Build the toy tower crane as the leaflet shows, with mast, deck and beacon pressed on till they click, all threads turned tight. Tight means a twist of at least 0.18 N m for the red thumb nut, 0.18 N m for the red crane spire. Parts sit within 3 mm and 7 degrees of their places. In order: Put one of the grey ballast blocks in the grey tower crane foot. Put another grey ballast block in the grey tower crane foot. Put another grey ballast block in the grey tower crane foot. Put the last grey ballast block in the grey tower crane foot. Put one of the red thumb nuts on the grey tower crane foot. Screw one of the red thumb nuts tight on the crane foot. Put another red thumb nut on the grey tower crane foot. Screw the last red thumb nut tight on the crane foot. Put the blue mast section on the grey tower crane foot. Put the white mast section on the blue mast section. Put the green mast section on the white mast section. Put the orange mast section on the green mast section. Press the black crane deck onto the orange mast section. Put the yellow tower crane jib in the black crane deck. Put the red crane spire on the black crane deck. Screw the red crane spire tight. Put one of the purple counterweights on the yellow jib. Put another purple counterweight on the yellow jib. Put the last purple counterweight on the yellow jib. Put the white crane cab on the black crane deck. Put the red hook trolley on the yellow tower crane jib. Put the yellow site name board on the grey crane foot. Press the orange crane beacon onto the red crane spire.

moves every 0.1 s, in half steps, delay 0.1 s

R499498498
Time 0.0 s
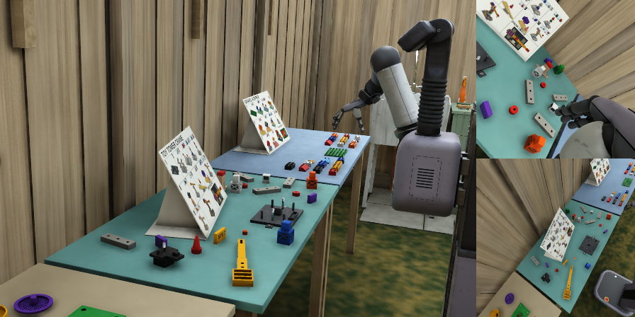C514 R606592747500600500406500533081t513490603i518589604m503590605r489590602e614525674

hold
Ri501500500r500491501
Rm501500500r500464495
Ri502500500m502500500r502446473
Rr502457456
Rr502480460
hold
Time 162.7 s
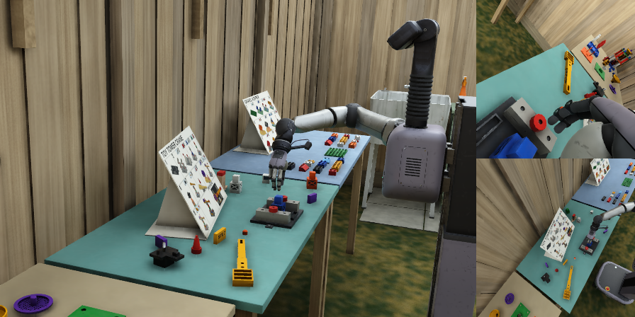C514 R541631692501600499465500406045t513511604i520568605m506568605r492534555e610580750

B513495499
B527490499
B540486499
B550483498
R496502500 B555481497
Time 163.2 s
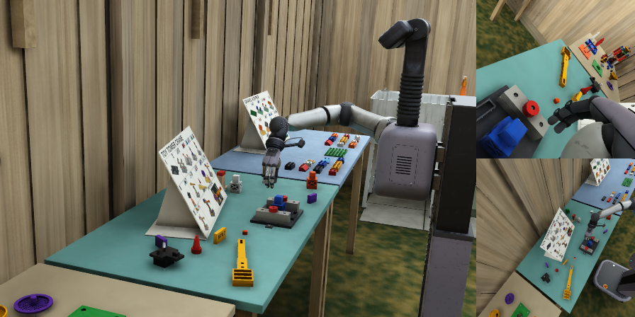C514 R530631700501600499465500406045t513511604i520568605m506568605r492534555e597580760

B557480498
B554481498
B547483498
B536487498
B523492499
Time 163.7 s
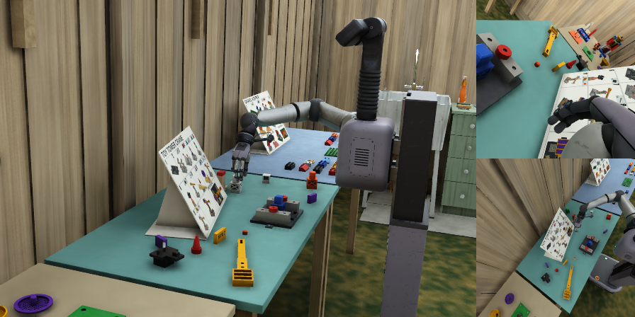C514 R506632720502600499464500407045t513511604i520568605m506568605r492534555e575580778

B509497500
hold
hold
hold
hold
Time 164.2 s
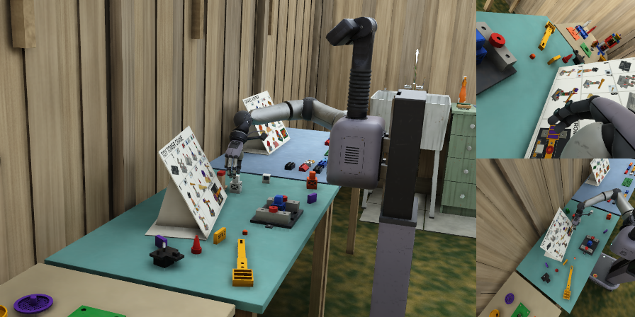C514 R504631722501600499464500407045t513511604i520568605m506568605r492534555e574580779

hold
hold
hold
R503500541500496500500
R505500588501494502500
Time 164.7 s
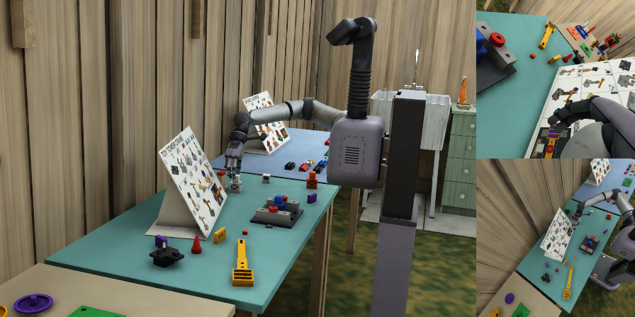C514 R504631722501600499464500407045t513511604i520568605m506568605r492534555e574580780

R506500625501490502500
R507500639501490502500
R507502639501488502500
R507508631501488502500e523518510
R506526607503490501500
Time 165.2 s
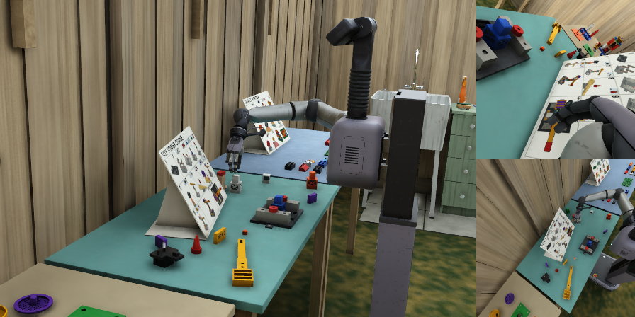C514 R505632746500600499471500404045t513511604i520568605m506568605r492534555e581583783

R505542579
R502538544502496499500
R501524520
hold
hold
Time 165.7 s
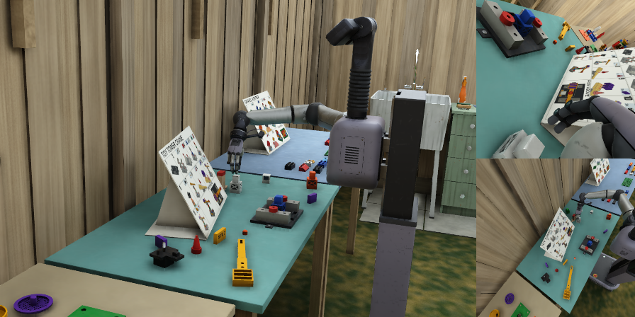C514 R505638759500600500474500403045t513511604i520568605m506568605r492534555e581586783

hold
hold
R501522497t500505500i500495500m500495500
R501542497
R499554498t500505500i500495500m500495500
R499550498t500504500i500495500m500495500
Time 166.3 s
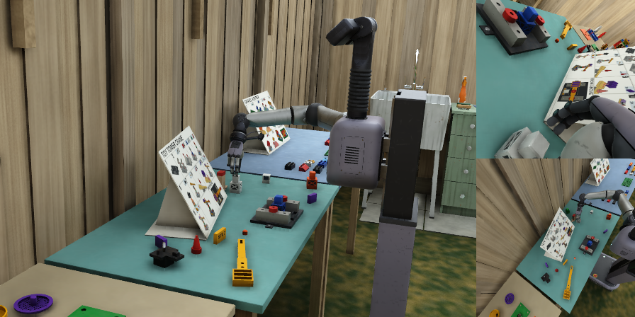C514 R505642759500600500474500403037t513515604i520564605m505564605r492534555e581587783

R499532498t500503500i500495500m500495500
Rt500503500i500495500m500495500
Rt500503500i500495500m500495500
R501500497t500503500i500495500m500495500
Rt500503500i500495500m500495500
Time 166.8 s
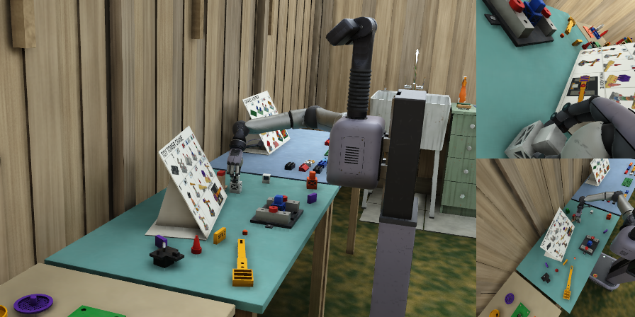C514 R505647759500600500474500403026t513519604i520558605m505557605r492534555e580588783

Rt500504500i500495500m500495500
Rt500499500i500495500m500494500
Rt500505499i499498499m500498499
Rt501515496i498495498m499495497r500500498
Rt502524493i498492497m499492496
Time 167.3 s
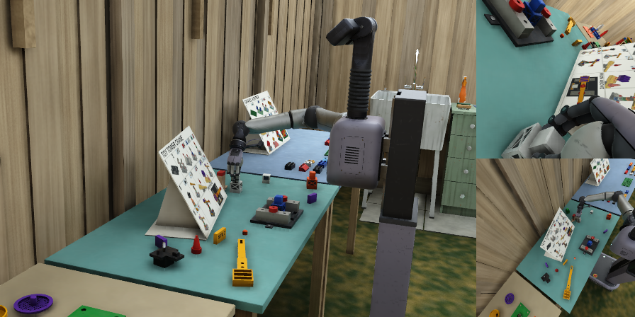C514 R505647759500600500474500403021t513519604i520552605m506552606r492534555e580588783

Rt502523493i499490497m499491496r500500498
Rt502523493i499489496m500489495r500500498
Rr500500498
Rr500500498
R501492497r500500498
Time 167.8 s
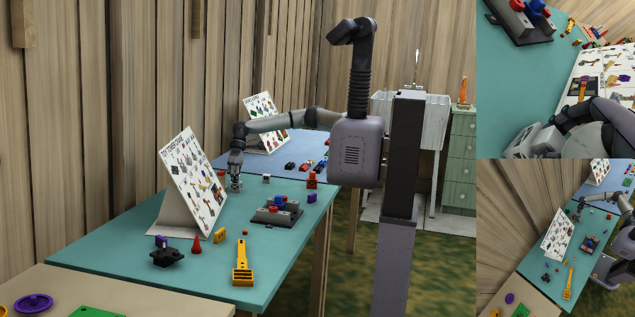C514 R505648759500600500474500403019t513521604i520552605m506552605r492534551e580588783

R507458496500498500500
R514418497500496500500r500500498
R532382492500490500500e532464510
R549364490500484500500e540462511
R559356487500478500500r500501498e541464510
